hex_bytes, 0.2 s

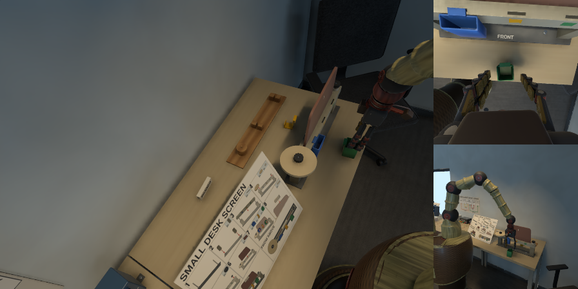R 362 822 569, -10 99 5, 44 0 90, 74. Base. Camera 929, -14 80 58, 98 18 0

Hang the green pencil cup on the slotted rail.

7F67F09198027FE7F27FE800800800
